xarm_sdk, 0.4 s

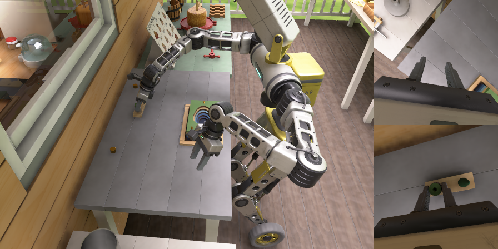R 628 -147 50, 41 -8 -91, -19 -98 0, 28. L 397 332 170, 36 11 -93, 30 -95 0, 45. Base. Camera 480 1007 956, -5 -74 -67, -100 9 -2
right.set_servo_cartesian([628.3, -147.3, 50.1, -179.8, -24.7, -10.8])
right.set_gripper_position(213)
left.set_servo_cartesian([396.5, 331.7, 169.5, 179.9, -22.2, 17.5])
left.set_gripper_position(347)
base.move(0.0, 0.0, 0.0)

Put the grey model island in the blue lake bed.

right.set_servo_cartesian([626.3, -147.0, 71.0, -179.8, -24.7, -10.8])
right.set_gripper_position(140)
left.set_servo_cartesian([396.3, 331.7, 169.7, 179.9, -22.2, 17.5])
